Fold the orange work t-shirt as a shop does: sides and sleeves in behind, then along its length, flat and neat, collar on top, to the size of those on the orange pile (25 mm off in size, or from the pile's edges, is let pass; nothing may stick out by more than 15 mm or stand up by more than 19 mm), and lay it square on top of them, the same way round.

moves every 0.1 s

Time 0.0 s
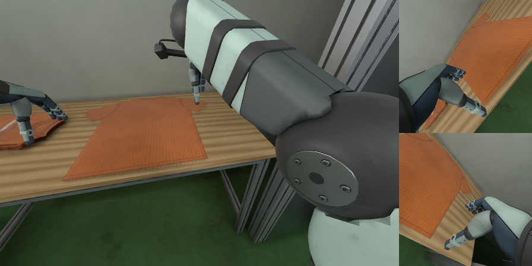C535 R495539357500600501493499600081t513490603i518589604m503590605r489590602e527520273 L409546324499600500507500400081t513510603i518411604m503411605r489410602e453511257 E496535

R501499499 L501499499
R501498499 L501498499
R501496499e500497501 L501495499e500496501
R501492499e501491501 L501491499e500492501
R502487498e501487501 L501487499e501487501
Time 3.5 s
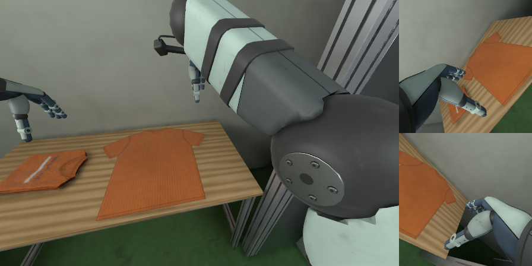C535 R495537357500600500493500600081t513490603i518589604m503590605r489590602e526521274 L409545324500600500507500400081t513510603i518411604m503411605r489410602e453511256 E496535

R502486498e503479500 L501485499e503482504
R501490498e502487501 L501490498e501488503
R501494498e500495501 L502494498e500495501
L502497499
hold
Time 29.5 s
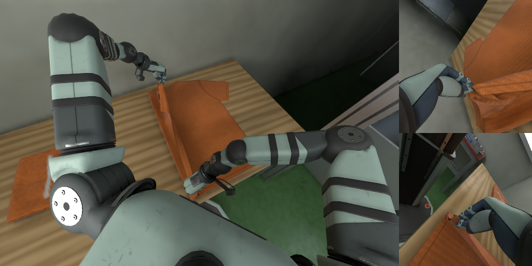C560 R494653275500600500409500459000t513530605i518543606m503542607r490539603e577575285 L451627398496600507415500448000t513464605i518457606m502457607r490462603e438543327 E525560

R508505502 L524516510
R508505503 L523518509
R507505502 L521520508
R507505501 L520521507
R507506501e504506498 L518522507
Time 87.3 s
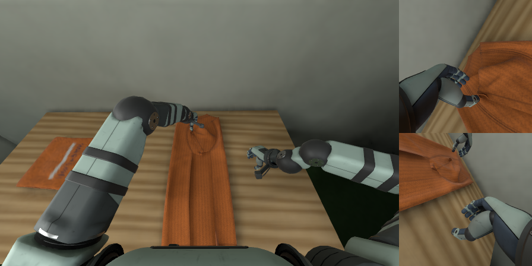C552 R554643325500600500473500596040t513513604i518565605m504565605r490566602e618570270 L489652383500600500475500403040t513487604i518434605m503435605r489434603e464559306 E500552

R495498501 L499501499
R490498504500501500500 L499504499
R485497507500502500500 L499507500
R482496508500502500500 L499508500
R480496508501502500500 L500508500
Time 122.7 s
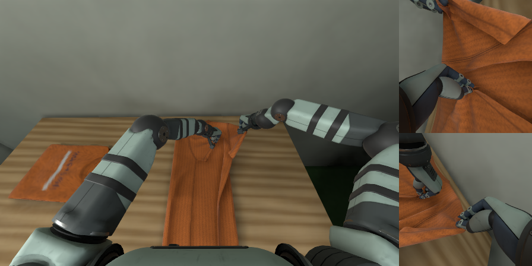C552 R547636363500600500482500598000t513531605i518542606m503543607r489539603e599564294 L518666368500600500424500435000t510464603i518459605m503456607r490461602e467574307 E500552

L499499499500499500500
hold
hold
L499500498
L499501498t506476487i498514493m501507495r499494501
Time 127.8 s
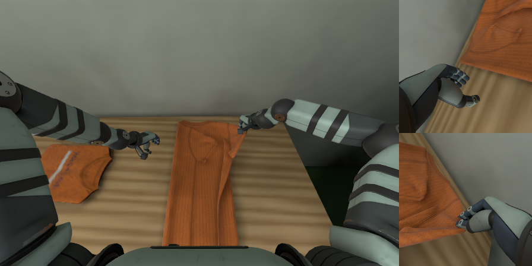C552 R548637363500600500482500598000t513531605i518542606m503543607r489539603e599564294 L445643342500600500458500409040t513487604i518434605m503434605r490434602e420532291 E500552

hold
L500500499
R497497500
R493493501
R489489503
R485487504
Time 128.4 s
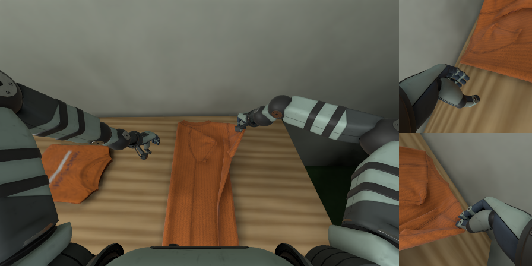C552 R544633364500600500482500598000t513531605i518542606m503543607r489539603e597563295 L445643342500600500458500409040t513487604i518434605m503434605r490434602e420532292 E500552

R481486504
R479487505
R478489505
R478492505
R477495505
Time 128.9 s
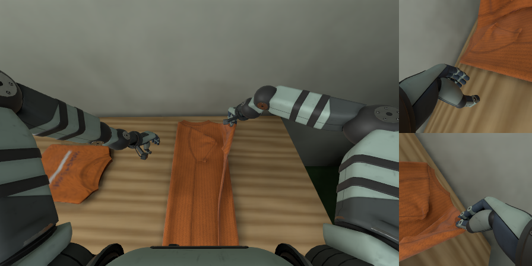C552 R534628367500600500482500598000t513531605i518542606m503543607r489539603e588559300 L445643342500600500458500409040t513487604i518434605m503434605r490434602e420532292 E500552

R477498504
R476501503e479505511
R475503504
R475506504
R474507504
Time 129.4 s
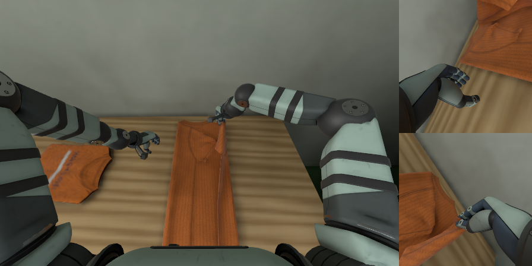C552 R519630370500600500482500598000t513531605i518542606m503543607r489539603e576559306 L445642342500600500458500409040t513487604i518434605m503434605r490434602e420532291 E500552

R475510503
R476510502
R477511502
R479514502
R480516501
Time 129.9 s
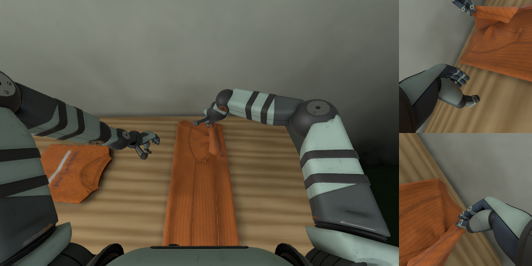C552 R506636372500600500482500598000t513531605i518542606m503543607r489539603e564563310 L445642342500600500458500409040t513487604i518434605m503434605r490434602e421532291 E500552

R480519500
R480521499
R482522499e481520503
R485521499
R488519498
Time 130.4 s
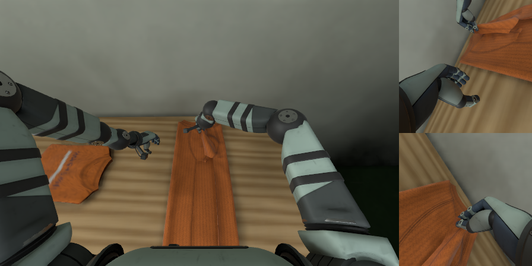C552 R496649372500600500482500598000t513531605i518542606m503543607r489539603e553572311 L445643342501600500458500409040t513487604i518434605m503434605r490434602e421532291 E500552

R490517499
R492516499
R492515499
R493515498
R495514498
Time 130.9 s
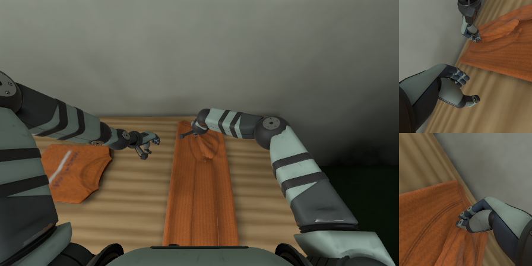C552 R492657372500600500482500598000t513531605i518542606m503543607r489539603e547578311 L445643342501600500458500409040t513487604i518434605m503434605r490434602e421532291 E500552

R497512498
R498509499
R499507499
R500505498
hold
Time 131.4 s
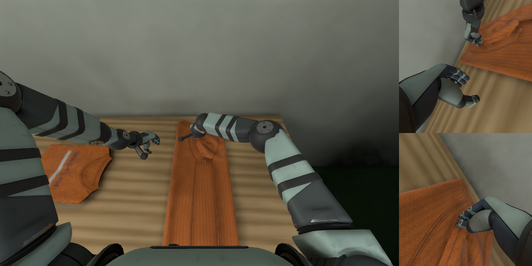C552 R490662372500600500482500598000t513531605i518542606m503543607r489539603e544581311 L445643342501600500458500409040t513487604i518434605m503434605r490434602e421532291 E500552

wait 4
R503499499
hold
hold
R501499499
hold
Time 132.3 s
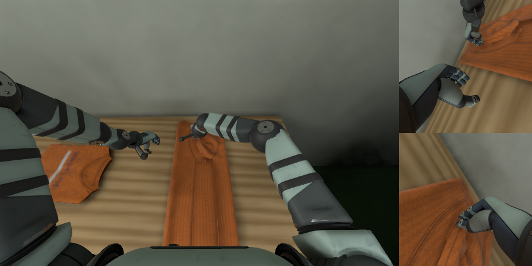C552 R491662372500600500482500598000t513531605i518542606m503543607r489539603e545581311 L445643342501600500458500409040t513487604i518434605m503434605r490434602e421532291 E500552

hold
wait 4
R499499498
R498500497
R497501497
R496501497
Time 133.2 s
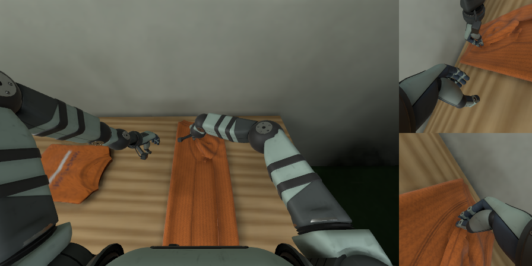C552 R489663372500600500482500598000t513531605i518542606m503543607r489539603e544582311 L445643342501600500458500409040t513487604i518434605m503434605r490434602e421532291 E500552

R495502497
R495503496
R496504496
R498504497
R499504497
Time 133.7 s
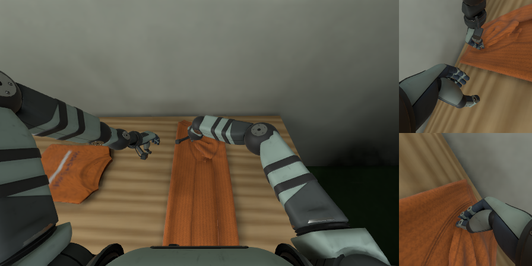C552 R487665370500600500482500598000t513531605i518542606m503543607r489539603e541583310 L445643342501600500458500409040t513487604i518434605m503434605r490434602e421532291 E500552

R499504497
R499504497
R499503498
hold
R501500498
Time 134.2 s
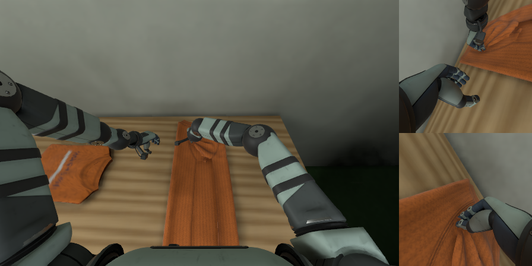C552 R486667370500600500482500598000t513531605i518542606m503543607r489539603e540585310 L445643342501600500458500409040t513487604i518434605m503434605r490434602e421532291 E500552

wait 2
Rt506541474i496474485
Rt504530484i498484492m501492494r499506501
Rt501505496i500505499m500510499r499515501
Rt500486499i499518500m500522500r499520500
Rt500481500i499521499m499518499r500520500
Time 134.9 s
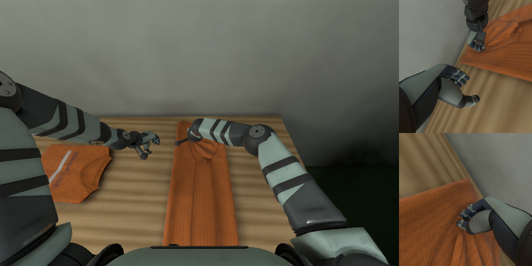C552 R486667370500600500482500598003t513532604i518546605m504549606r488549603e540585310 L445643342501600500458500409040t513487604i518434605m503434605r490434602e421532291 E500552

Rt500481501i499518500m500512499r501511499
Rt500491501i500507500m500504499r501506499
Rt500498500m500501500
hold
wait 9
R501498499
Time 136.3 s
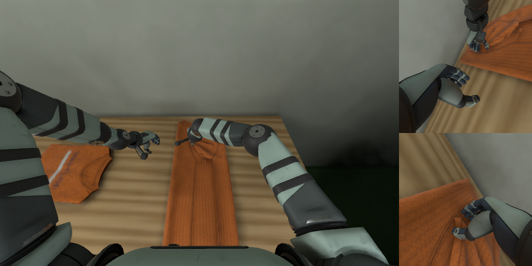C552 R486667370500600500482500598038t513514604i518564605m503564605r489564602e540585310 L445643342501600500458500409040t513487604i518434605m503434605r490434602e421532291 E500552

R501494499
R501488498
R502484498
R503481497
R505482496500502500500e508493502
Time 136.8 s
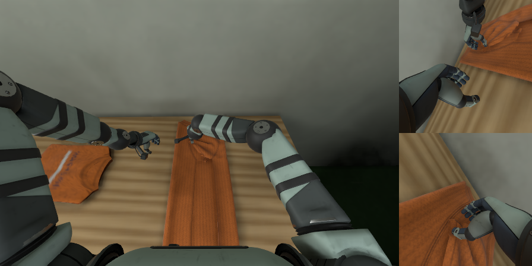C552 R486662369500600500482500598038t513514604i518564605m503564605r489564602e542580311 L445643342501600500458500409040t513487604i518434605m503434605r490434602e421532291 E500552

R506485495500505500500
R509487491500507500500
R512487488500509500500
R515489484500509500500
R518490481500509500500
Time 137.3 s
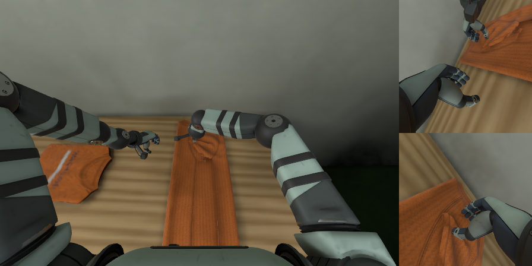C552 R491653365500600500494500600038t513514604i518564605m503564605r489565602e548576311 L445642342501600500458500409040t513487604i518434605m503434605r490434602e421531291 E500552

R522490479500509500500
R524492476500509500500
R525494475500509500500
R524495475500508499500e510489500
R520497478500506499500e505484499
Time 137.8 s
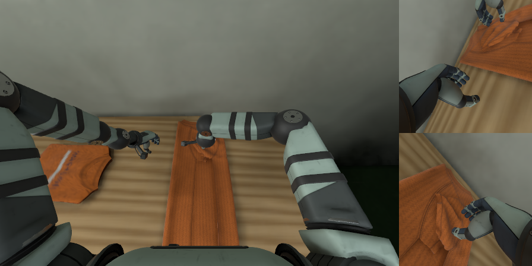C552 R503650353500600501511499599038t513514604i518564605m503564605r489565602e556571311 L445642342501600500458500409040t513487604i518434605m503434605r490434602e421531291 E500552

R517499483499505500500e504486499
R510499490499503500500e503493499
R504499496e500498500
hold
hold
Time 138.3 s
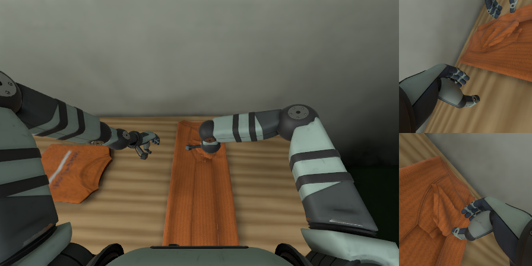C552 R509650348500600500516500599038t513514604i518564605m503564605r489565602e557568311 L445643342501600500458500409040t513487604i518434605m503434605r490434602e421532292 E500552

R500499499
hold
hold
R500499499
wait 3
R497504498
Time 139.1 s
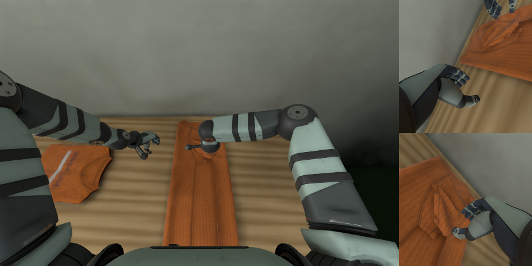C552 R508650348500600500516500599038t513514604i518564605m503564605r489565602e557568311 L445643342501600500458500409040t513487604i518434605m503434605r490434602e421532292 E500552

R493509497500501500500e486502501
R490513496500502500500e480502501
R489515497e480505501
R491517497500502500500e486513500
R494517498e489514500
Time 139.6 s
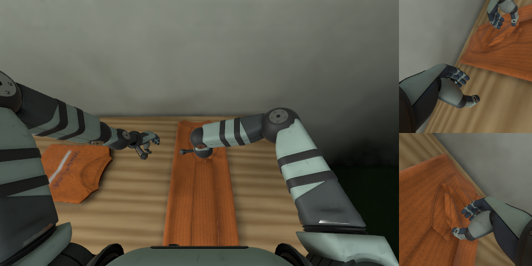C552 R503658347500600500519500598038t513514604i518564605m503564605r489565602e549570311 L445642342501600500458500409040t513487604i518434605m503434605r490434602e421532292 E500552

R497516498e493513501
R499515498
R501513499
R502511499
R501508500
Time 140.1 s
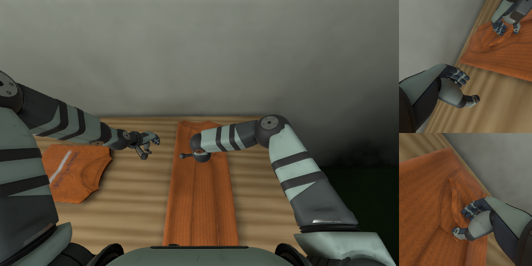C552 R502666347500600500519500598038t513514604i518564605m503564605r489565602e546577311 L445643342501600500458500409040t513487604i518434605m503434605r490434602e421532292 E500552

R500506500
R501503499
hold
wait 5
R502500499
hold
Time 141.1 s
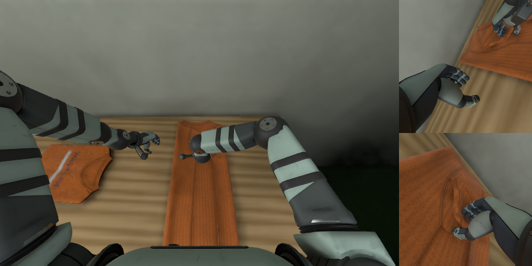C552 R502667347500600500519500598037t513514604i518564605m503564605r489564602e546578311 L445643342501600500458500409040t513487604i518434605m503434605r490434602e421532292 E500552

hold
hold
Rt500504500i500496500m500496500r500496500
Rt500505500i500495500m500495500r500495500
Rt500505500i500494500m500495500r500495500
Rt500504500i500494500m500495500r500495500
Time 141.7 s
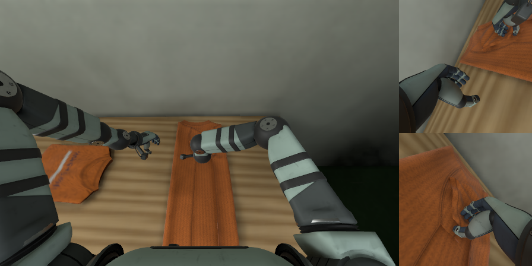C552 R503668347500600500519500598029t513519604i518560606m503560605r489560602e546578311 L445643342501600500458500409040t513487604i518434605m503434605r490434602e421532292 E500552

Rt500504500i500494500m500495500r500495500
Ri500494500m500495500r500495500
Rt500504500i500494500m500494500r500495500
Rt500504500i500493500m500494500r500495500
Rt500504500i500493499m500494499r500495500
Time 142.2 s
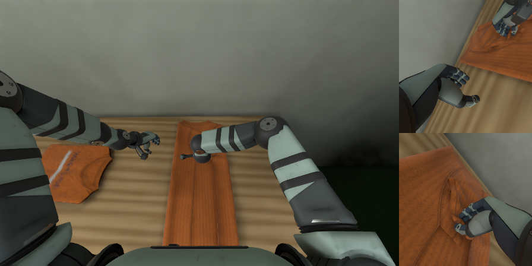C552 R503667347500600500519500598015t513524604i518551606m503552606r489552602e546578311 L445643342501600500458500409040t513487604i518434605m503434605r490434602e421532292 E500552

Rt500504500i500493499m500494499r500495500
Rt499504500i500493500m500495500r500494500
Rt499504500m500495500r500494500
Rt500505500i500494499m500495500r500494500
Rt500505500i500494498m500495500r500494500
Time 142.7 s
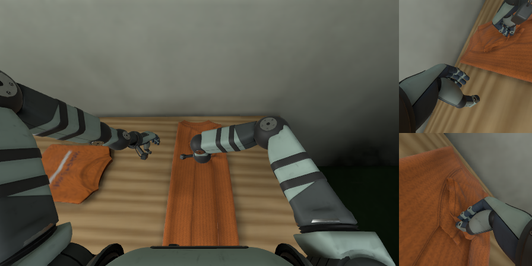C552 R503668347500600500519500598002t512530605i518543606m503544605r489544603e546578311 L445643342501600500458500409040t513487604i518434605m503434605r490434602e421532292 E500552

Rt500505500m500495500r500494500
Rt500507500m500494500
Rt501511497i499495498m500496498
Rt503527488i498485493m501491495
Rt506540476i496477487m502487491
Rt507542473i496475485m502485491
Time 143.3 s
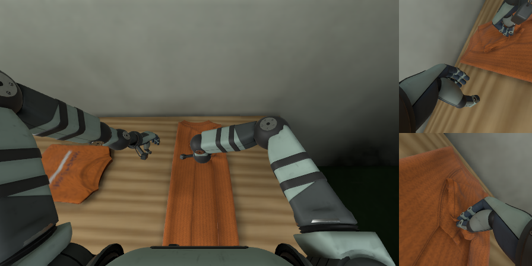C552 R503667347500600500519500598000t512532605i517541605m503542606r489538603e546578311 L445643342501600500458500409040t513487604i518434605m503434605r490434602e421532292 E500552

hold
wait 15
R500497499
R500493499
R500491499
R500490498
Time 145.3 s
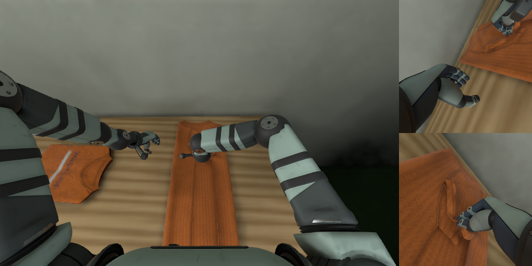C552 R502666347500600500519500598000t512533605i518540605m503541606r489538603e546576311 L445643342501600500458500409040t513487604i518434605m503434605r490434602e421532292 E500552

R499490497
R499490496
R499493496
R499496495
R500498494
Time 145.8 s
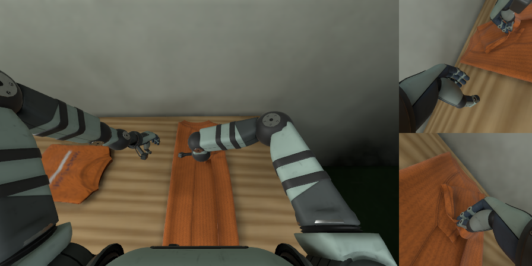C552 R501662345500600500519500598000t512533605i518540605m503541606r489538603e546574311 L445643342501600500458500409040t513487604i518434605m503434605r490434602e421532292 E500552

R500499493
R499500491
R499500490e495498500
R500501492e494495499
R500501494e493496500
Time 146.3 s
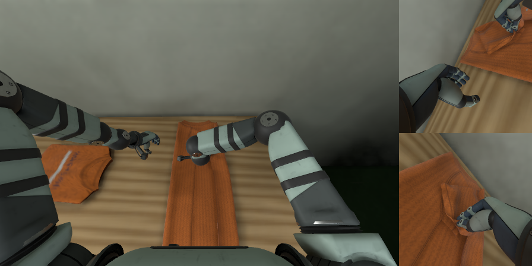C552 R501662341500600500519500598000t512533605i518540605m503541606r489538603e544572311 L445643342501600500458500409040t513487604i518434605m503434605r490434602e421532292 E500552

R500500496
hold
hold
hold
R501500500t507539474
Rt505528485i498487493m501494495r500507501
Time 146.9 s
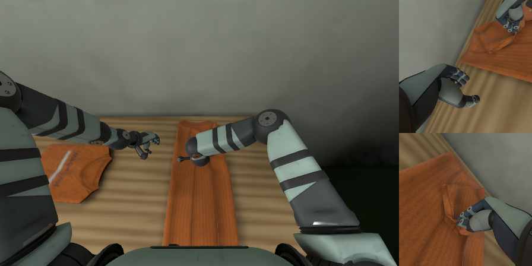C552 R501662341500600500519500598000t512534605i518540605m503541606r489538603e543572311 L445643342501600500458500409040t513487604i518434605m503434605r490434602e421532291 E500552

R501500500t502502497i499507500m500511499r499515501
R501501501t501482500i500522501m501520500r500522500
R501501501t502477500i500521500m501518499r500521500
R501500501t501479500i500520499m501515499r501512499
R501500500t500491500i500508499r501507499
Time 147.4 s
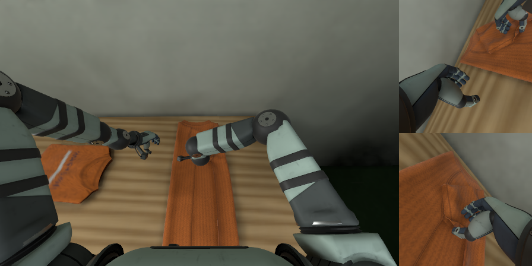C552 R501662342500600500519500598035t513515604i518563605m504562605r489563603e543572311 L445643342501600500458500409040t513487604i518434605m503434605r490434602e421532291 E500552

R501501500t500498500m500503500
R501501501
hold
hold
hold
R501494499 L504499497500499501500
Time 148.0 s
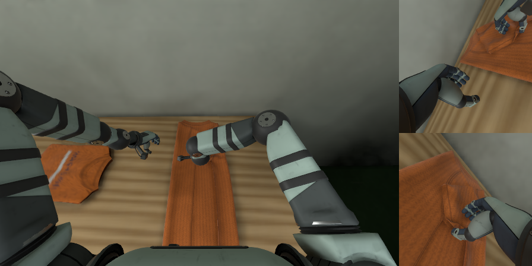C552 R501663342500600500519500598041t513513604i518566605m504565605r490566602e543572311 L445643342501600500458500409040t513487604i518434605m503434605r490434602e421532291 E500552

R502489499 L507498495
R503484497 L510497493500498500500
R504482496e504485499 L512498492
R507481496500497500500e506478498 L513498491500498500500
R509482494500492500500e514477498 L514497491500497500500
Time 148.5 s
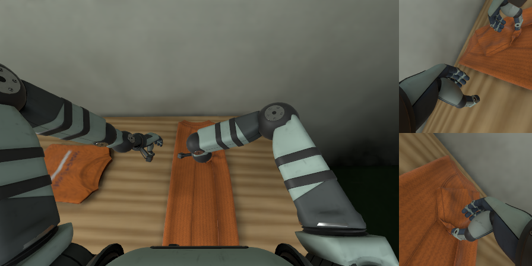C552 R502656342500600500519500598041t513513604i518566605m504565605r490566602e545565311 L449642340500600500461500408040t513487604i518434605m503434605r490434602e424530292 E500552

R513482492500489500500 L515497490
R517483491500487501500 L515497490500498500500
R521483490500486501500 L514498491500497500500
R524484488500487500500 L515498491
R528486486500487500500 L514498490500498500500
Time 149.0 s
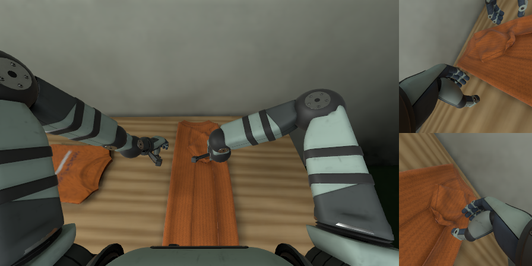C552 R512646337500600500494500600041t513513604i518566605m504565605r490566602e562555308 L458641335500600500465500406040t513487604i518434605m503434605r490434602e431528292 E500552

R531487485500486500500 L514497490500497500500
R532488484500487500500 L513497491
R531490485500489500500e553502477 L512498491500498501500
R528493487500490500500e547505476 L509499493
R522495489499492500500e537504478 L507499495500499500500
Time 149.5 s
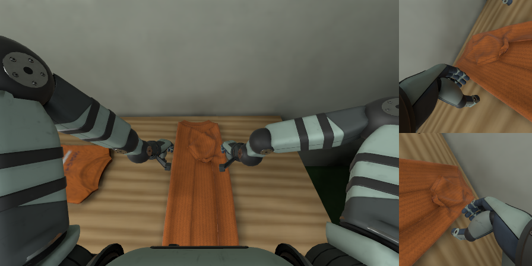C552 R527641330500600501473499596041t513513604i518566605m504565605r490566602e590552297 L464640331500600500469500405040t513487604i518434605m503434605r490434602e439526292 E500552

R511497493 L503499497
R502499497500499500500
hold
hold
hold
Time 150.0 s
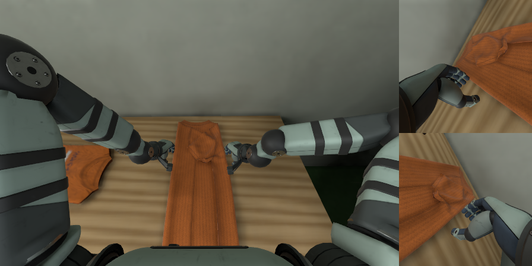C552 R531640328500600500468500595041t513513604i518566605m504565605r490566602e595553294 L465640330500600500470500405040t513487604i518434605m503434605r490434602e440526292 E500552

hold
L501499498
R499499499 L501499499
hold
hold
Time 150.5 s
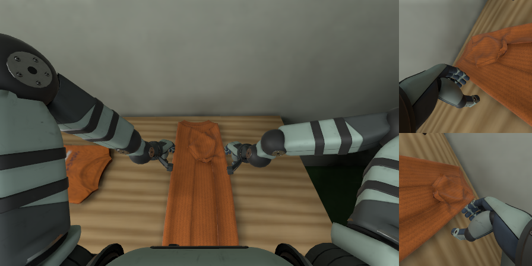C552 R531640328500600500468500595041t513513604i518566605m504565605r490566602e595553294 L465640330500600500470500405040t513487604i518434605m503434605r490434602e440525292 E500552

hold
R491500505500501500500t500503500i500497500m500498500r500498500 L496500498500501500500
R482501512t500509499i500496500 L492499497501503500500
R475503517500502500500t500501500i500500501m500499500 L486500498500505499500
R471504521500503500500t500504500i500498500m500499500r500499500 L482500498500507499500
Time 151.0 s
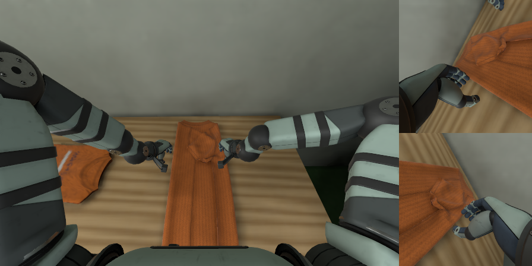C552 R524641333500600500470500595033t513518604i518563605m504564605r490565602e586552299 L462640330500600500466500406040t513487604i518434605m503434605r490434602e434526291 E500552

R468505523500504500500t500498500i500499500 L481500497500508500500
R467507523500504500500i500499500 L481499496500508500500
R469508522501504500500t499498500 L481498496500508500500
R471508520501504500500e466514513 L481499496500508500500
R474509518500503500500 L483499497500508500500
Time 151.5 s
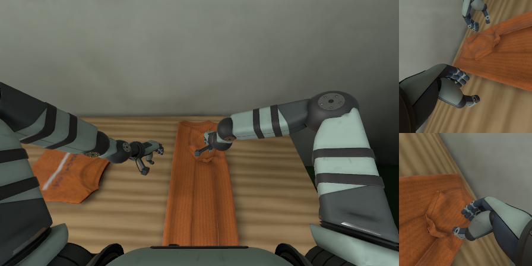C552 R506645347500600500478500597035t512516604i518563605m504563605r490564602e567556308 L451640328500600500451500413040t513487604i518434605m503434605r490434602e420527288 E500552

R475510518500503500500 L485499497500508500500
R477511516501504500500 L487499498500506500500
R479511513501504500500 L490499498500504500500
R481511511501503500500 L495499498
R484512510500503500500
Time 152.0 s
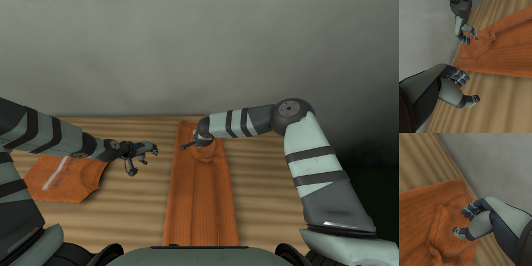C552 R494652355500600500484500599035t512516604i518563605m504563605r490564602e552563311 L446640327500600500444500417040t513487604i518434605m503434605r490434602e414528284 E500552

R486514508
R487514507
R487516506
R488518505
R491517504
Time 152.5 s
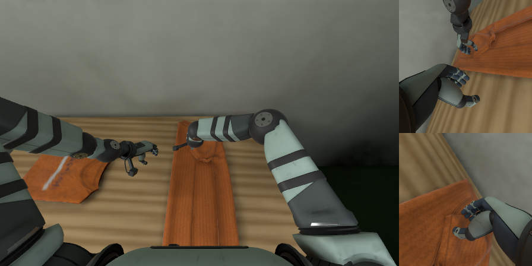C552 R487661359500600499485501599035t512516604i518563605m504563605r490564602e541571311 L446640327500600500444500417040t513487604i518434605m503434605r490434602e414528284 E500552

R493516502
R495514501
R497511500
hold
R501501499
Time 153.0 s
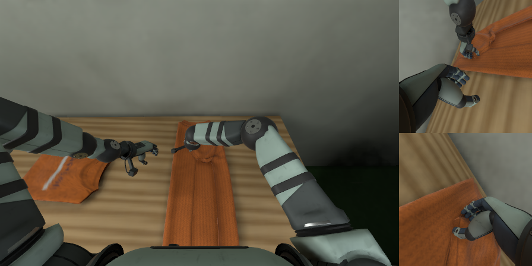C552 R484667360500600500485500599035t512516604i518563605m504563605r490564602e537577310 L446640327500600500444500417040t513487604i518434605m503434605r490434602e414528284 E500552

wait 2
Rt500501501i500498500m500499501r500498500
Rt500504501i500495500m500496501r500495500
Ri500495500m500495500r500495500
Rt500506500i500495500m500494500r500495500
Rt500506500i500495500m500494500r500495500
